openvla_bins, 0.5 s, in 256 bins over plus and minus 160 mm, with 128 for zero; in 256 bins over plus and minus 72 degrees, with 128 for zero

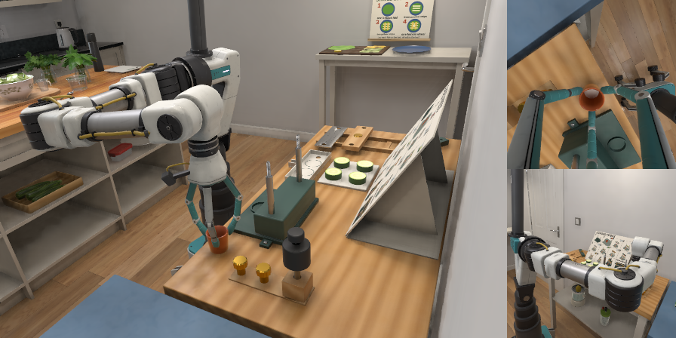R -81 146 839, 8 89 44, -1 -45 90, 42, tips 0 -26 199, 24 14 199, -25 15 199. Base. Camera 539, -8 -89 -44

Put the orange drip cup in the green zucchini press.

160 88 163 128 128 128 38 128 128 128 128 128 128 127 127 128 128 128 128
